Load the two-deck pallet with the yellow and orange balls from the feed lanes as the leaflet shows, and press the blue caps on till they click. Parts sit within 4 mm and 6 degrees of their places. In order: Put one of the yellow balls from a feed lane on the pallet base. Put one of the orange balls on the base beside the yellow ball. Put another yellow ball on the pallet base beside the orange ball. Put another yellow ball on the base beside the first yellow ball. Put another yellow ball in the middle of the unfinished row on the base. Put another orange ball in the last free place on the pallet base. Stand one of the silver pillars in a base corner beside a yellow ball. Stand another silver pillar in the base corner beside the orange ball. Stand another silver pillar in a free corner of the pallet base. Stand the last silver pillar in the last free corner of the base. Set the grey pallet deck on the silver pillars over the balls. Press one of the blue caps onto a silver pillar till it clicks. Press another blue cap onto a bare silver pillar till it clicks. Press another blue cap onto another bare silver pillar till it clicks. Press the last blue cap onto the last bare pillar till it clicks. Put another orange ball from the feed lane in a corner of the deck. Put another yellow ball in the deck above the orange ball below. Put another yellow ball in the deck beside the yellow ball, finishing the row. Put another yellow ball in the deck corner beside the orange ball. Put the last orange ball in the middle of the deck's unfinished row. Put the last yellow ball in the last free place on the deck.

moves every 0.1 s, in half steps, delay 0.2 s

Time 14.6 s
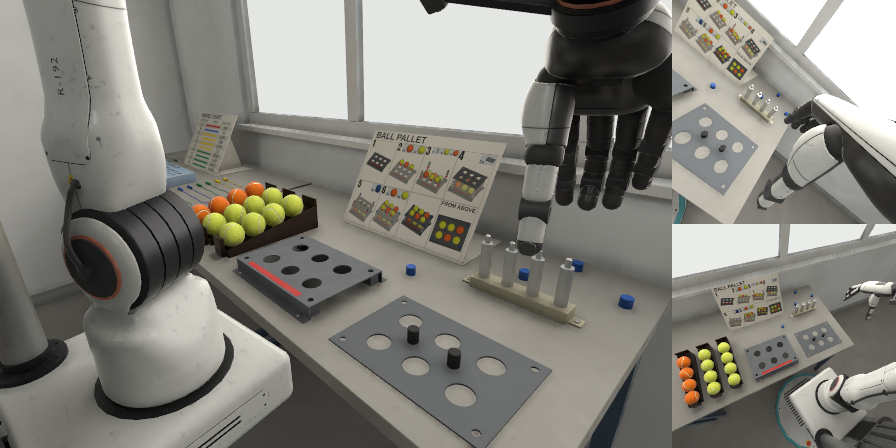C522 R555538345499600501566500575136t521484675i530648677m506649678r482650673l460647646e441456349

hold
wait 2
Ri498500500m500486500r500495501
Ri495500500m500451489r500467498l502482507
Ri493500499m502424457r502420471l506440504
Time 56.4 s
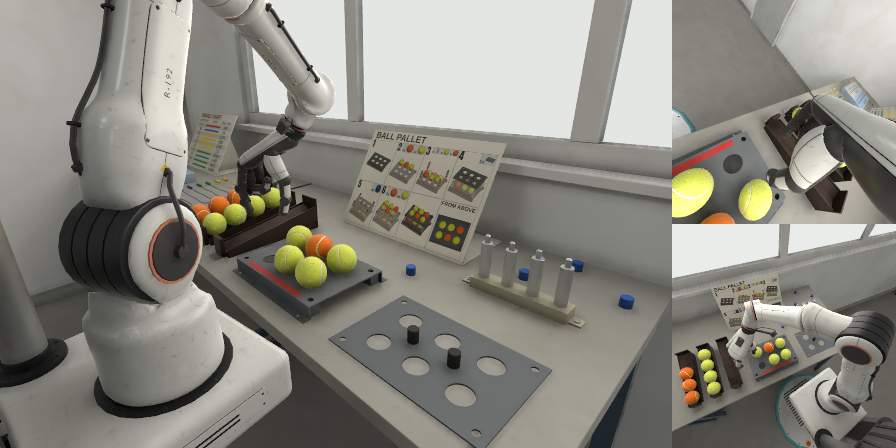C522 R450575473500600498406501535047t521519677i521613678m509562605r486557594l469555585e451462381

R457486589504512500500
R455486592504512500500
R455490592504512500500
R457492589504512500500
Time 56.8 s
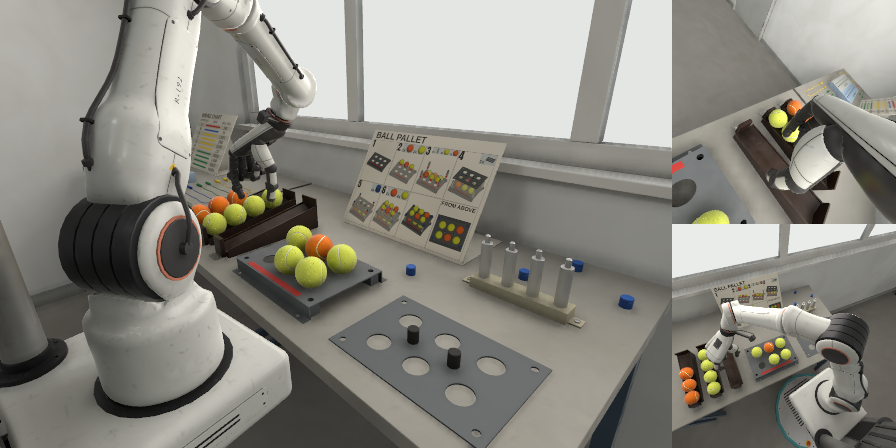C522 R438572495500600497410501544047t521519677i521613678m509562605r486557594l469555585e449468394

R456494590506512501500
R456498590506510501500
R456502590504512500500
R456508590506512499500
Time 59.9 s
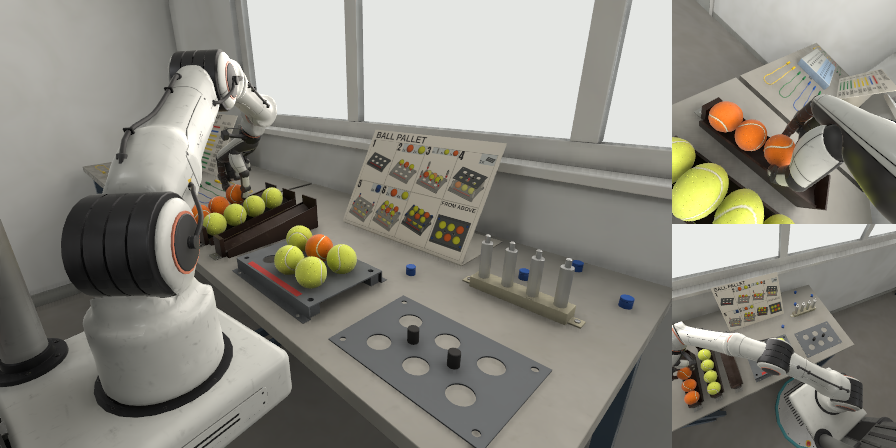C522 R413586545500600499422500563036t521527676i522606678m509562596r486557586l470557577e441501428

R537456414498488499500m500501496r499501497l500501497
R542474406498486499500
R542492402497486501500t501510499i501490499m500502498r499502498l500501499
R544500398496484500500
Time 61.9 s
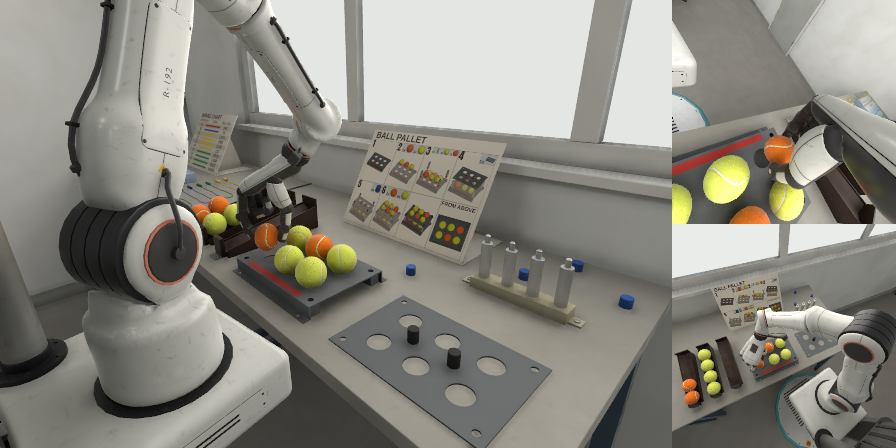C522 R454590455499600500402499521031t522531677i521603678m509564589r486561580l469560572e453462379

R502514497t500504499i501496499
R501506498t500499500i499500500
Ri500501500
Rt500499500i500502500
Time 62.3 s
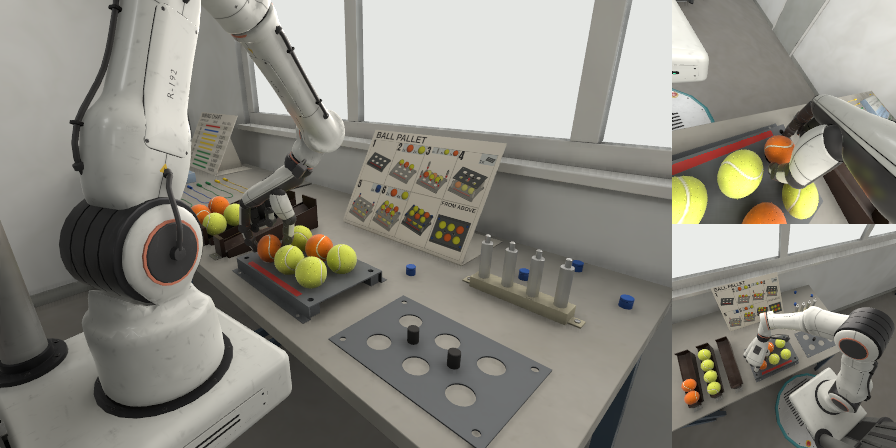C522 R455594453500600499402500520032t522530677i521603678m509564589r486561580l469560572e454463381

Rt500498500i500502500
Rt500497500i500502500
Rt500492500i500507500m500499506r500499502l501497503
Rt500494500i500505500m500499508r500497509l500498504
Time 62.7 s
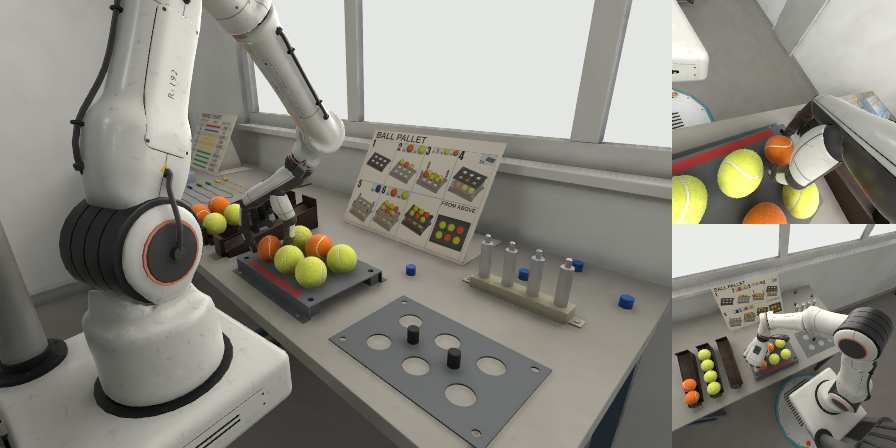C522 R455594453500600499402500520035t521528677i521606678m509564589r486561580l469560572e454463381

Rm500500508r500499507l501497508
Rm500500508r500499503l500499505
Rm500499507r500500503l501500503
Rm500499506l501500502
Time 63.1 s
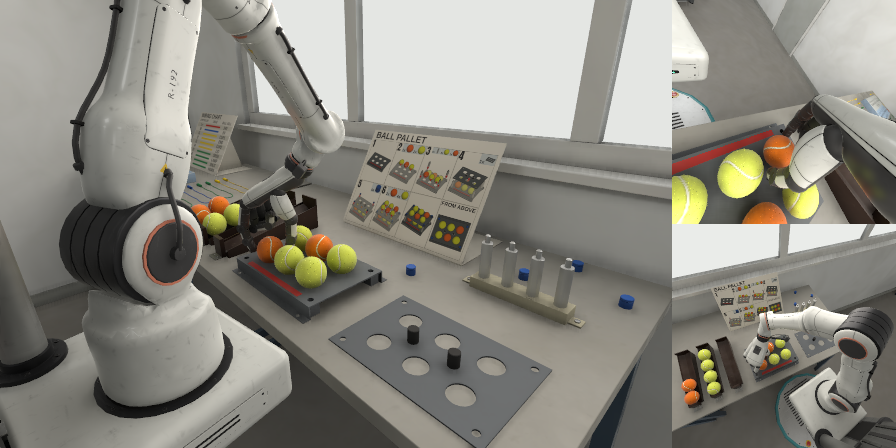C522 R455594453500600499402500520044t521521677i521611678m509563597r486558587l469557577e454463381

Rt500501500r500500503l501500502
Rr500500503l500500502
Rr500500503l500500502
R501490498
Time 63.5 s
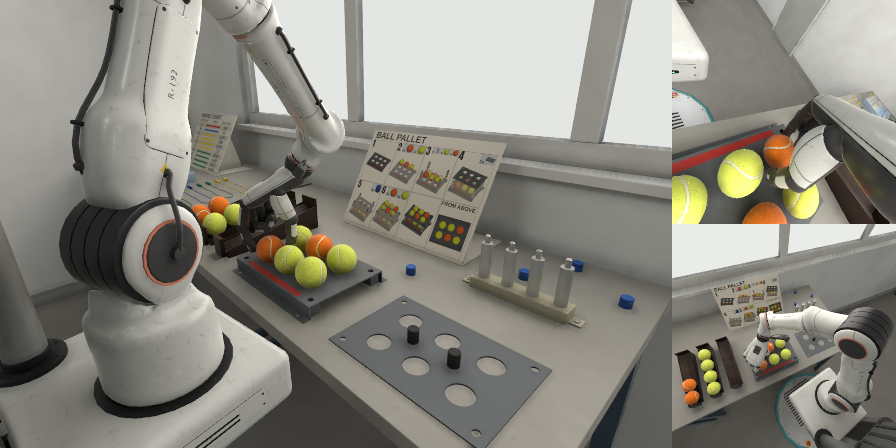C522 R455594453500600499402500520044t522522677i521611678m509562605r486558590l470556582e454463381

R502474497r500499502l501499502
R508454495500506500500t500506499i501495500
R520438494500512500500
R542434489500518500500t500505500i500495500
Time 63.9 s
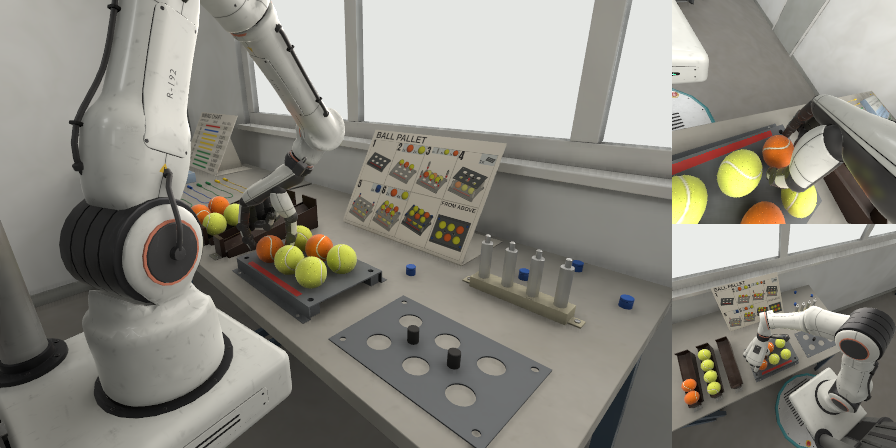C522 R455591453500600500402500520043t522522677i521611678m509562605r486557593l470555584e453462378

R568440481500524500500t500504500i500496500
R587452477499528502500t500499500i499500500
R599466474497530501500t500503500i500496500m500500499r500500499l500501499
R606476474498532499500t500501500i500498500m499500500r499500500l500501500
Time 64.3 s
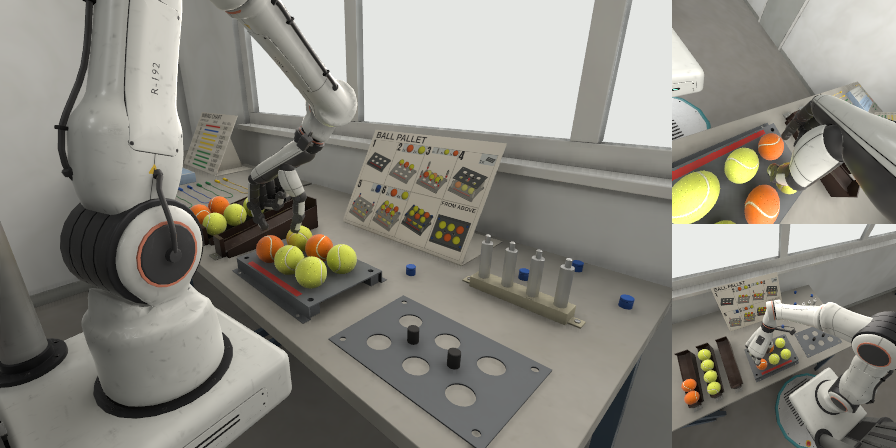C522 R466577451500600500406499535033t522529676i521604678m509562605r486557594l470555585e452459369

R607486472498534499500t500502500r499500500
R610492472498534499500t500506499i500495499m500500498r500500498l501500498
R608498473498532499500t500501500i500499500m500500501r501500500l501499500
R606500474498532496500t500503500i500496500m500500499r500500499l500500499
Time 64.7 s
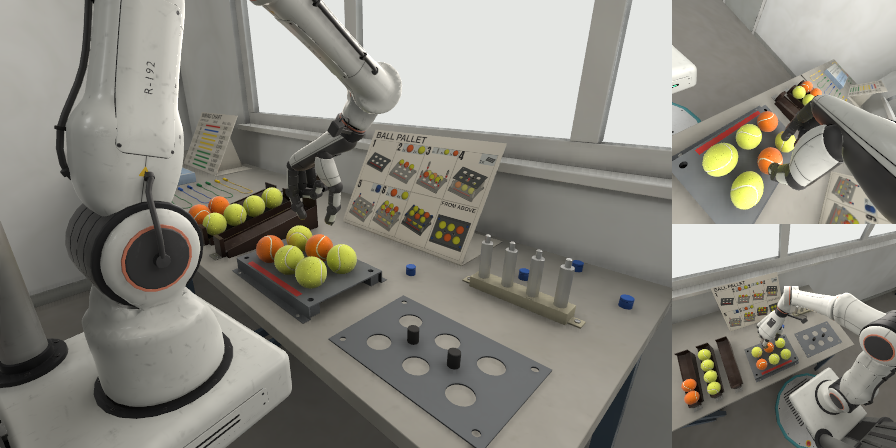C522 R489573445498600500418499558030t522530676i522603678m508562605r485557594l470556585e457459367

R608504473498534496500t500497501i500502501m500500502r500500501l500500501
R606506474499532497500r500500501
R607508472499532497500
R604508473499532497500
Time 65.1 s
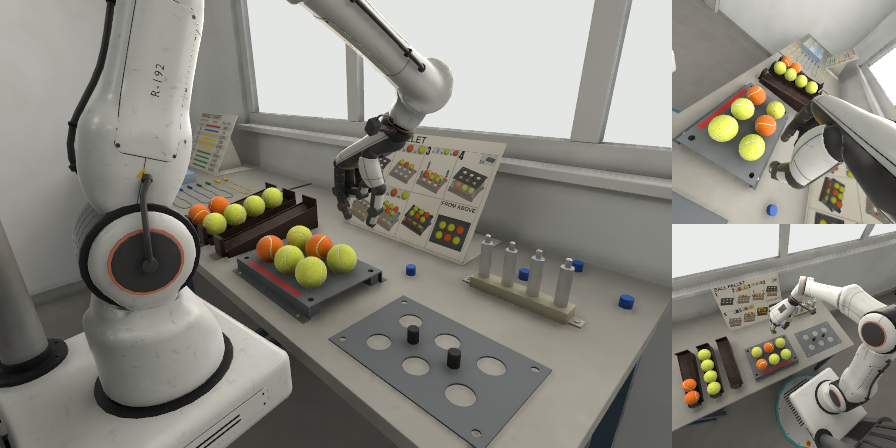C522 R513573440498600499435499576028t522532677i522601678m509561605r486557593l470556584e465462367

R606508474499532497500
R606508474500532496500
R604510473500534496500
R604512473500534496500
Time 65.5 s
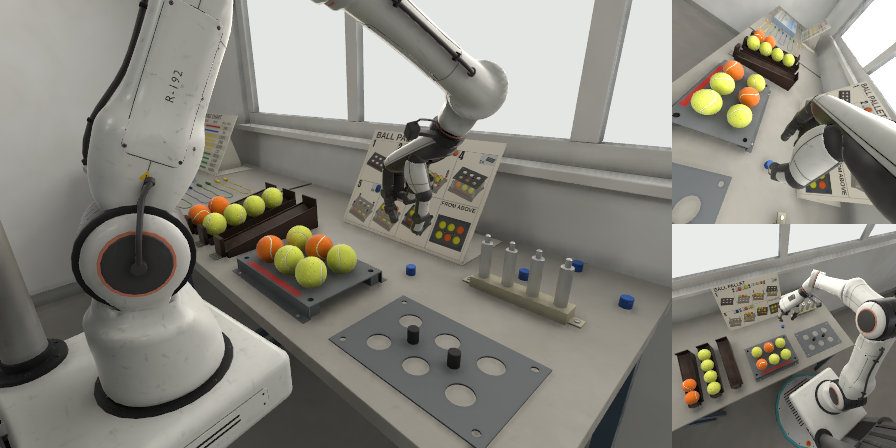C522 R536575435497600499455499590030t522531677i522603678m509561605r486557594l470556584e475466367

R600514475499532497500
R595516476499530497500
R585520477500526496500
R563526482500520496500
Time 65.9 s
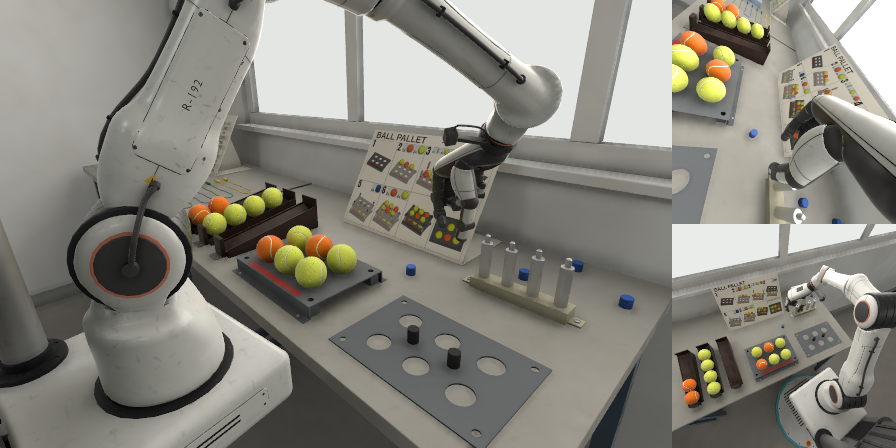C522 R559577430497600499479500598030t522531677i522603678m509562605r486557594l470556584e486471366

R534534491500512496500
R514536497500506496500
R504528498
R500518500
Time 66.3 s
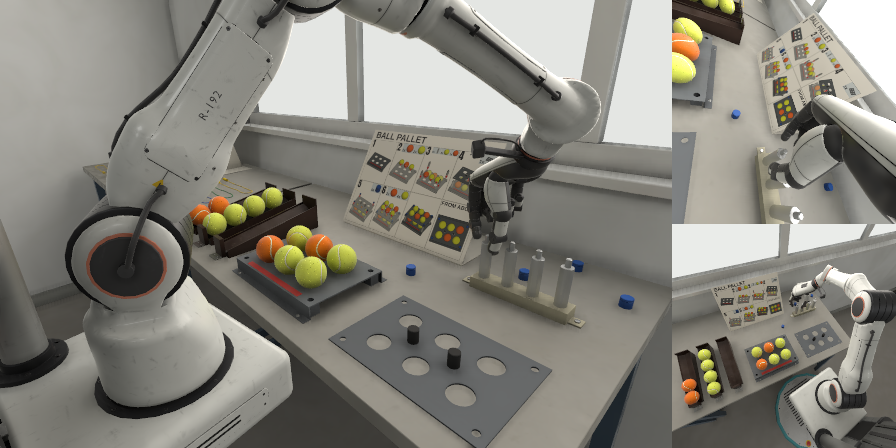C522 R570584427498600500491500600030t522531677i522603678m509562605r486557594l470556584e491475366

hold
hold
hold
hold
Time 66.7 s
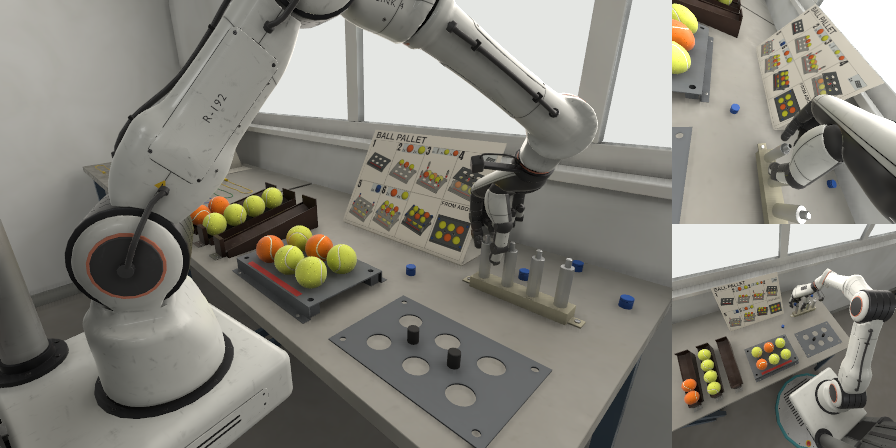C522 R571587427499600500492500600030t522531677i522603678m509562605r486557594l470556584e492476367

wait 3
Rt500507500i500493500
Rt500512500i500488500
Rt500513500i500487500
Rt500511500i501488500
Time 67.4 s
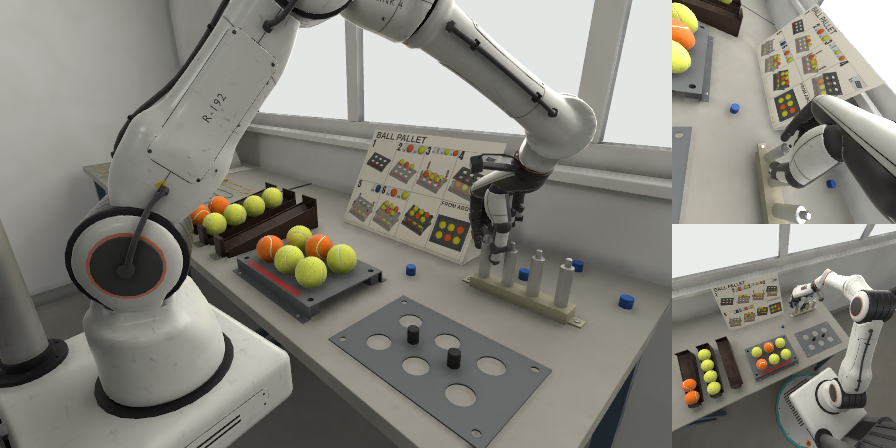C522 R571587427499600500492500600020t522537677i522596679m509562605r486557594l470556584e492475367

Rt500504500i500493500
Rt500504500i500496500
Rt500504498i500495498m500500499
Rt501510497i502489497m500500496r500501496l500500497
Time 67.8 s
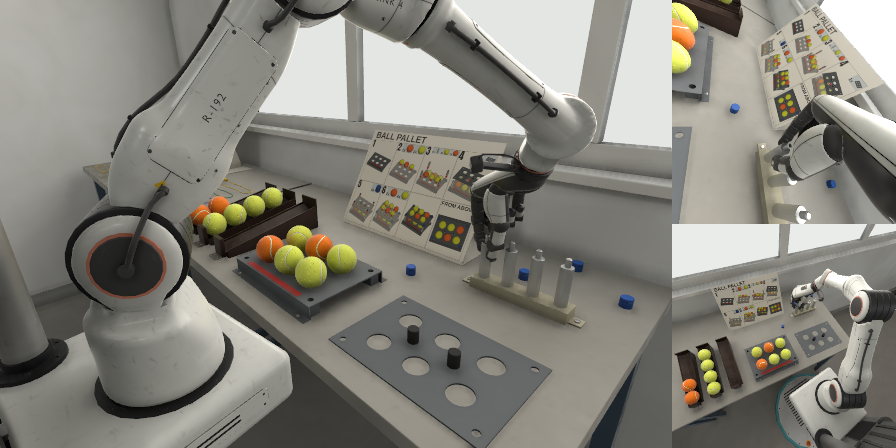C522 R571587427499600500492500600007t522545677i522586679m509562606r486557594l470556584e492475367

R496490500t501512496i502487496m500499495r500500496l501501496
R496476500t501513496i502487496m500500495r500500496
R490462505m500500495r500500496l501501496
R473454514500496500500m500500496r500500496
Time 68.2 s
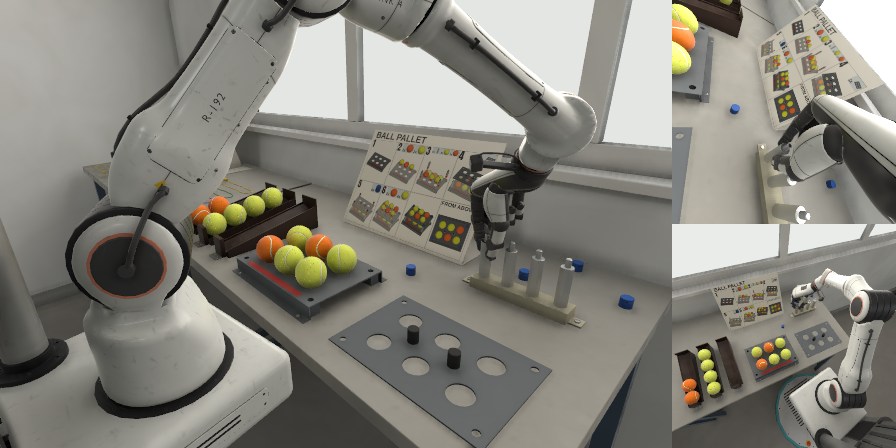C522 R571585427499600500492500600005t522547676i523584678m509561601r486557590l470556581e491475366

R447456528500492500500m500500496r500501496l500501497
R424468542500490500500m500500496r500501496l500501497
R410480550499490502500m500500496r500501496l500501497
R406486552499488502500m500500496r499501496l500501497
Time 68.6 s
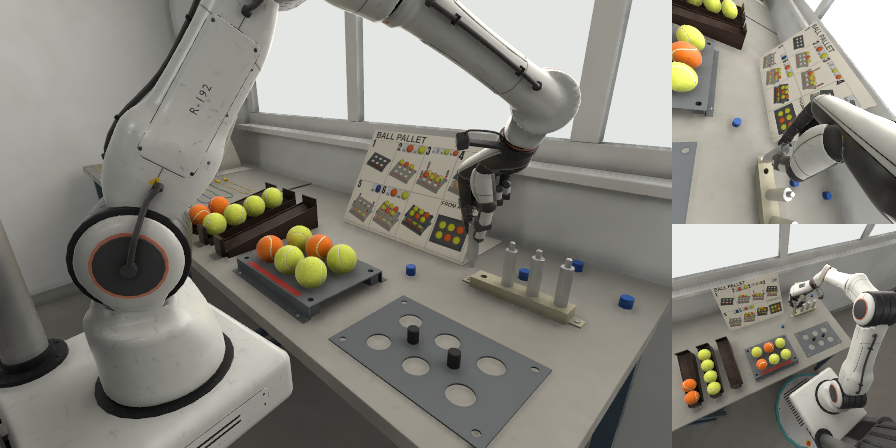C522 R563578432500600500488500599005t522547676i522584678m509562596r486558585l470558577e486471366

R405488551500488500500m500501496l500501497
R407490551502488501500m500501497r499502498l500501498
R405490551501488503500
R406492552501488503500
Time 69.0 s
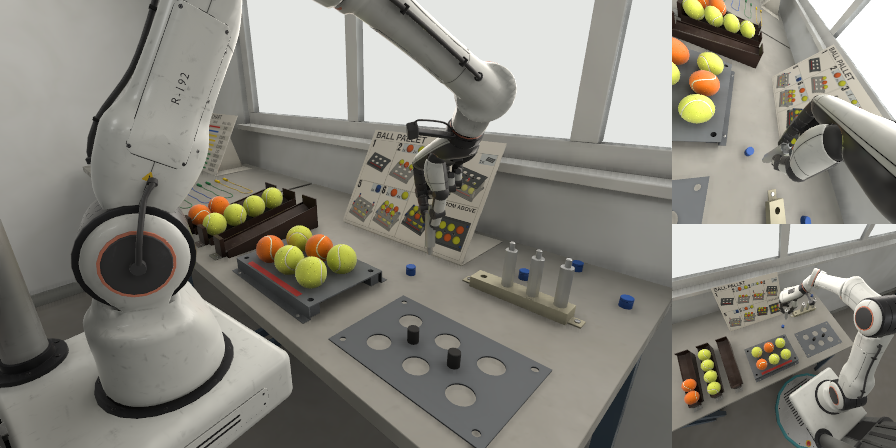C522 R540575444500600499478501598006t522547676i522584678m509563590r486559580l469559573e471464368

R406492552502488501500m500501499r500502499
R406494552502488501500
R407494551502488501500
R406494550501488503500
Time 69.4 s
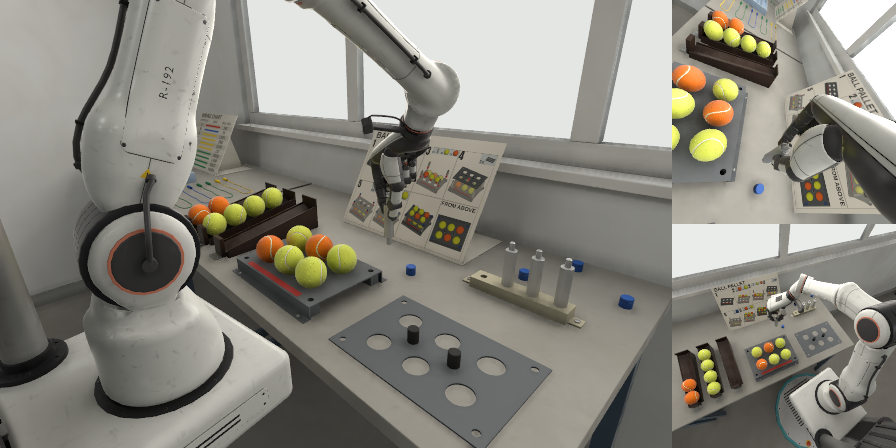C522 R519574456500600499470501595006t522547676i522584678m509564589r486561580l469559572e463461369

R406494550501488503500
R407496551502488501500
R409498552502488501500
R407498551502488501500
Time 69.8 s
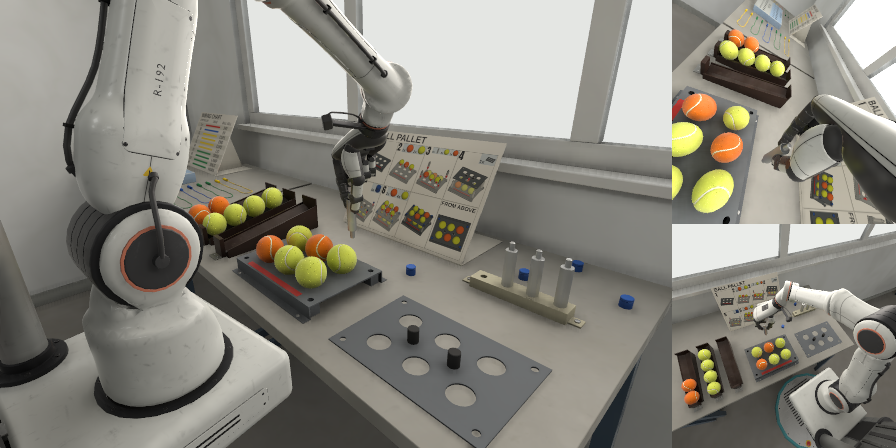C522 R498573467500600498461502592006t522547676i523584678m509564589r486561579l469559572e457460370

R410500550503488502500
R419502544503490502500
R432506538502492501500
R446512530502492501500
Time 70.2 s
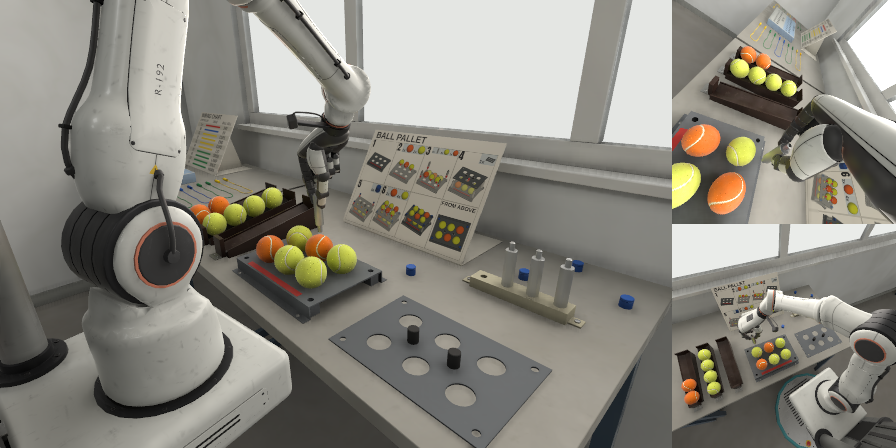C522 R478574478500600498453502588006t522547676i523584678m509564589r486561579l469559572e453460373

R462516519
R483518508503498502500
R497514501
hold
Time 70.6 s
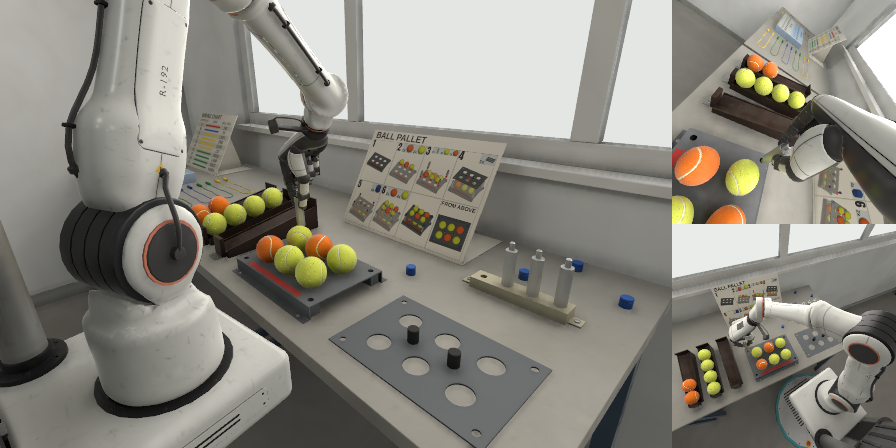C522 R469577483500600498449502586006t522547676i523584678m509564589r486561579l469559572e452461377

hold
hold
hold
hold
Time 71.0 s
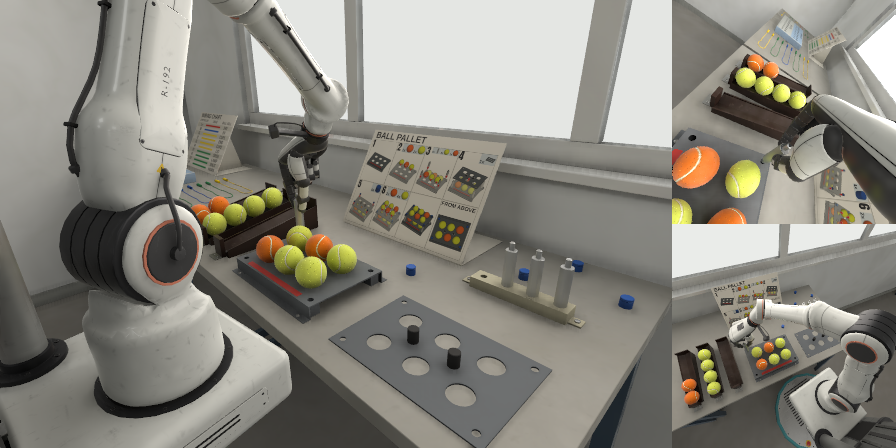C522 R470578483500600499449501586006t522547676i523584678m509564589r486561579l469559572e452461377

R502498497
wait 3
R501500498
R500504500
R499506502
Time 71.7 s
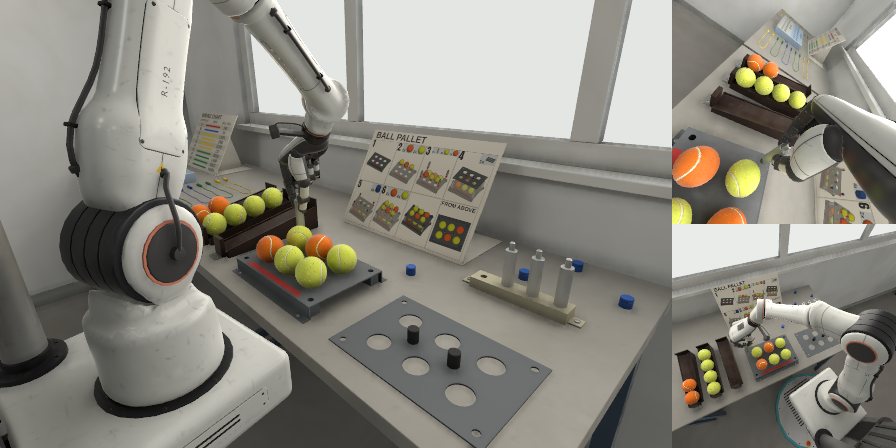C522 R470579483500600499449501586006t522547676i523584678m509564589r486561579l469559572e453461378

R498506499
R499506497
R499508497
R501508498
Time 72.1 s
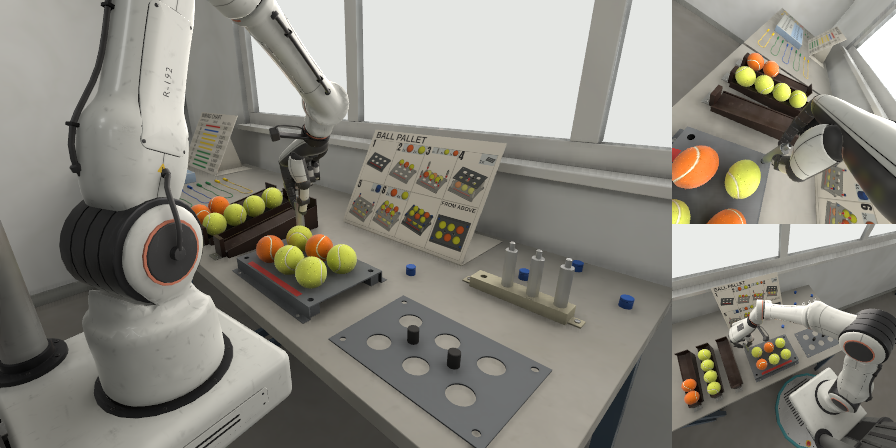C522 R470580483500600499449501586006t522547676i523584678m509564589r486561579l469559572e453462378

R499506497
R499506497
R499508497
R501508498
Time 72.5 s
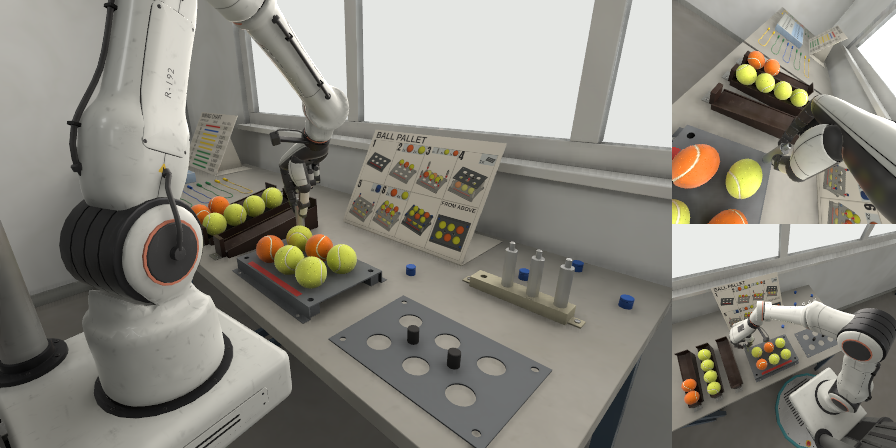C522 R470582483500600499449501586006t522547676i523584678m509564589r486561579l469559572e453462379

R501506498
R501506498
R499506497
R499506497
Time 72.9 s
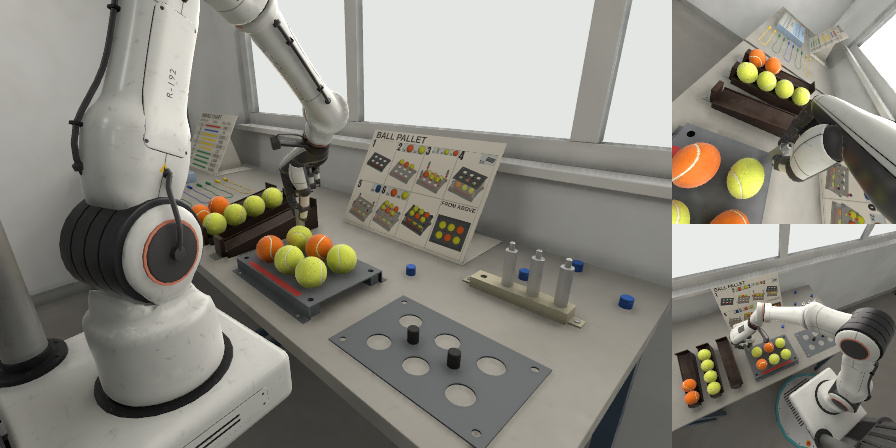C522 R470584483500600499449501586006t522547676i523584678m509564589r486561579l469559572e454463380

hold
hold
R499498497i502486495
hold
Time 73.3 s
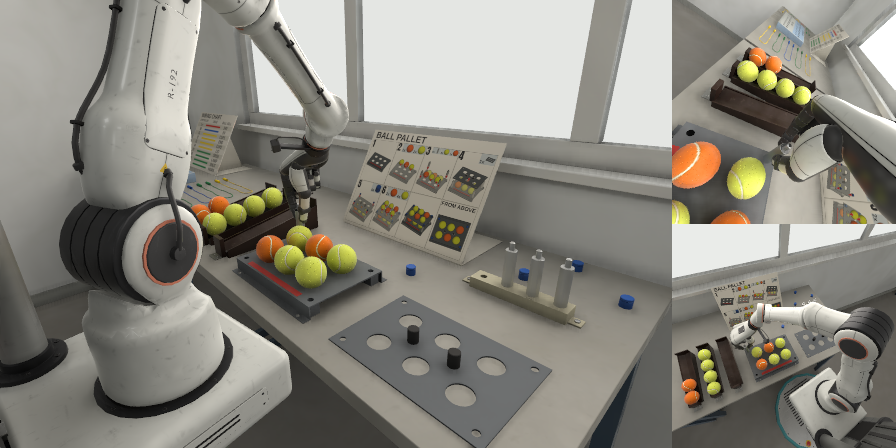C522 R470586483500600499449500586006t522547676i523584678m509564589r486561579l469559572e454463381

hold
hold
R501498498t501509498i502491497
Rt500503499i500497499
Rt500499500i500501500
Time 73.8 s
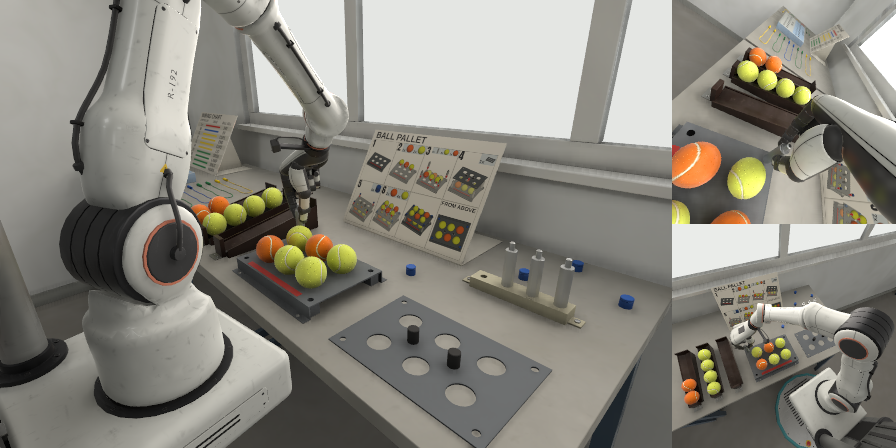C522 R470586483500600499449501586007t522546676i523584678m509564589r486561579l469559572e454463381

Rt500499500
Rt500498500i500502500
Rt500498500i499502500
Rt500495500i499507500m500500503r500499502l500499502
Rm500497506r500496505l501497504
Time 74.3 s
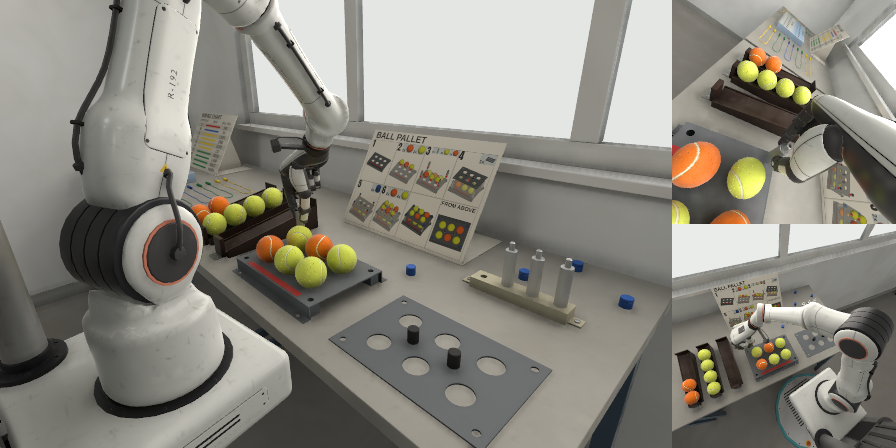C522 R470586483500600499449501586010t521544676i523586678m509564589r486561579l469559572e454463381

Rm500498511r500497509l502496506
Rt500500501m499500507r500498508l501498507
R499494497t500498500i500503500m499501506r500500504
R499482497t500497500i499504500r500500503l500500502
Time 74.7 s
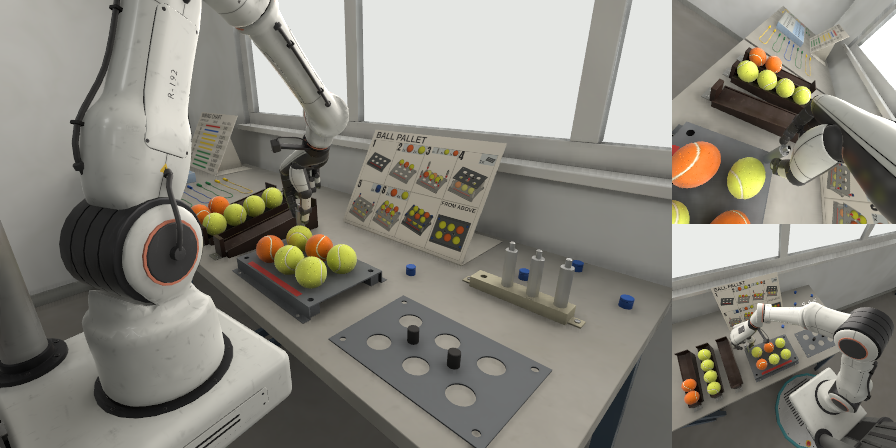C522 R470586483500600499449501586017t521539676i522593678m509561596r486558585l469556577e454463381

R500466496m500500503r500500503l501500503
R505444496m500500503r500500503
R514428490500504500500r500500503l501500503
R534424476500506500500m500500502l500500501
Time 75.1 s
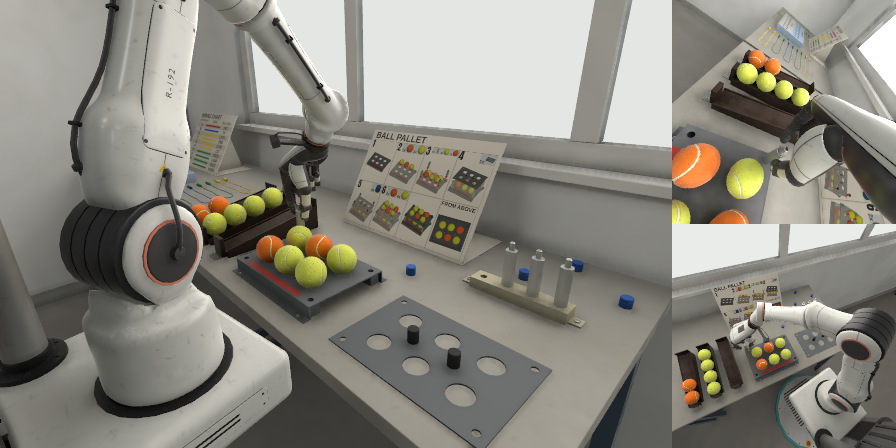C522 R470581483500600499449500586022t521536677i521597678m509562603r486558592l470555583e453461378

R557430462500508500500
R577452451499510502500m500500501
R586476445497510501500
R592492442497510501500
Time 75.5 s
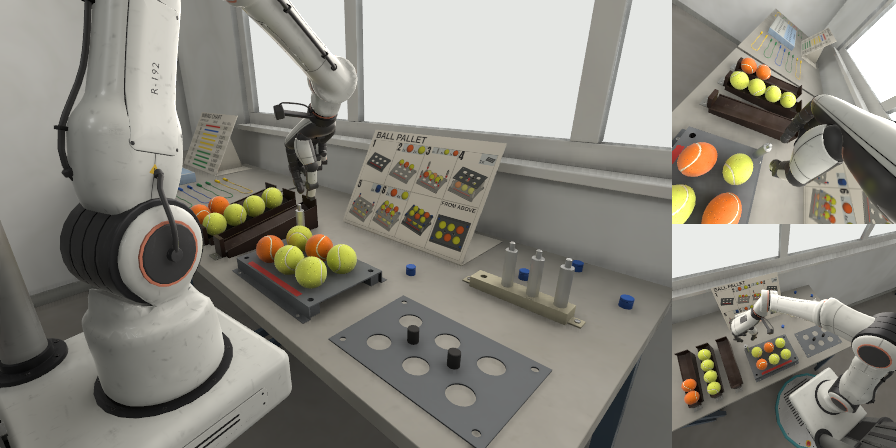C522 R477567479500600500453500588022t521536677i521598678m509562605r486558594l470555584e451459370

R593498442498512499500
R594502440498512499500
R591502441497510501500
R594504440498510499500
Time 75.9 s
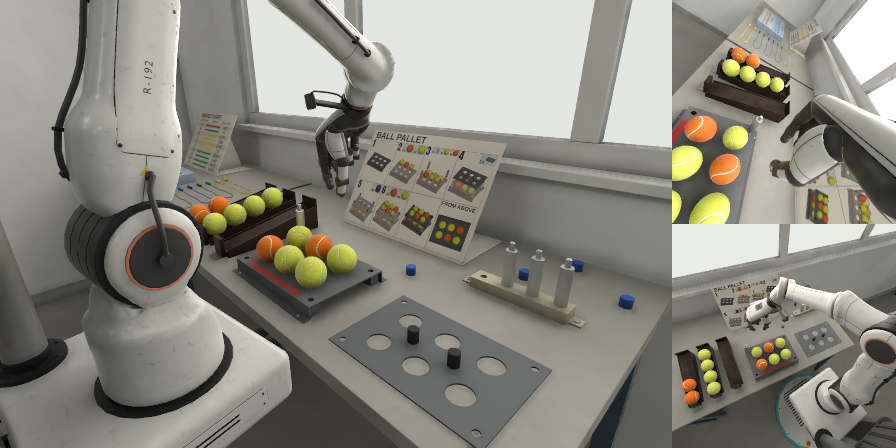C522 R499563466499600501462499592022t521536677i521598678m509562605r486557594l470555584e454459366

R593502442497512498500
R594500440497512498500
R594502440498510499500
R590502443498510499500
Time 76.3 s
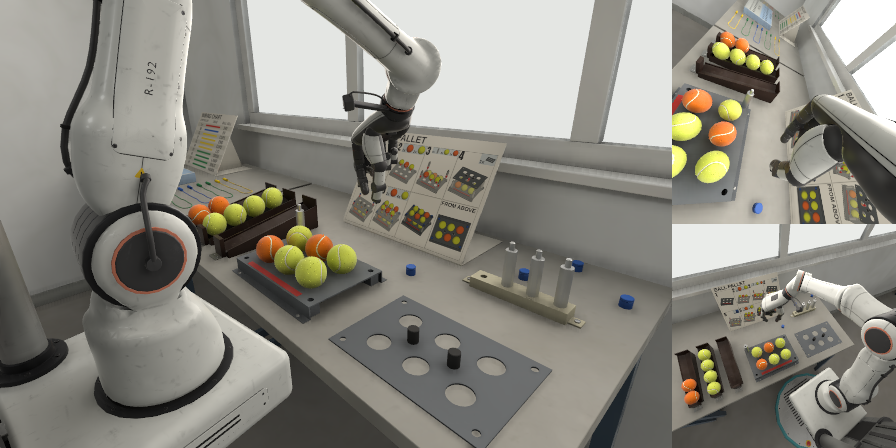C522 R519564454499600500470500595022t521536677i521598678m509562605r486557594l470555584e460460366

R591502441498512499500
R592502439498512499500
R590502443498512499500
R590502443498510499500
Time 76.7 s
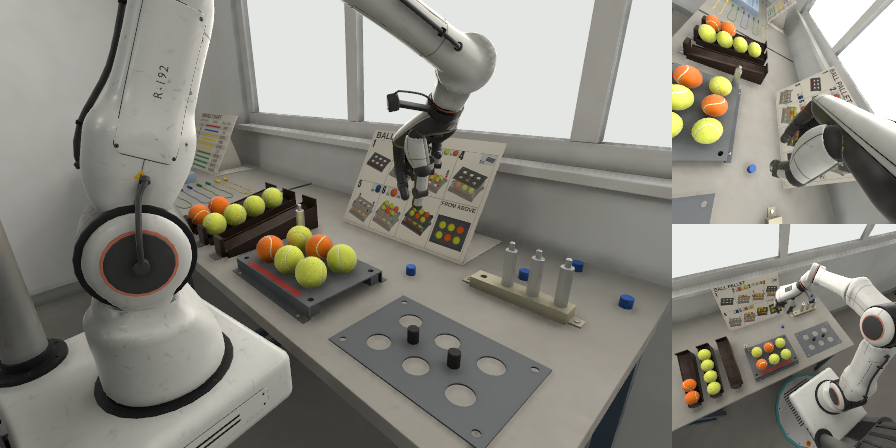C522 R540564441499600500478499597022t521536677i521598678m509562605r486557594l470555584e469463365

R590502443498510499500
R587506443498512499500
R586512445499512497500
R579530448499510497500
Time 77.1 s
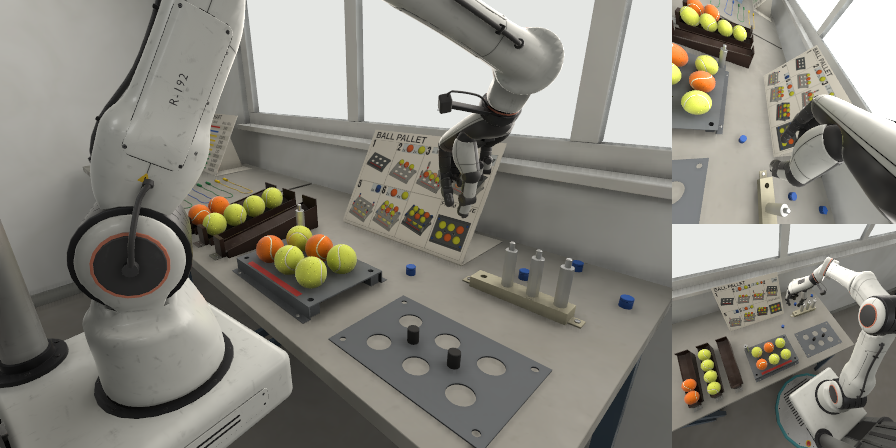C522 R560565429498600500486500599022t521536677i521598678m509562605r486558594l470555584e481468364

R568548455499510497500
R547562470499508497500
R527566484
R510560492499502497500
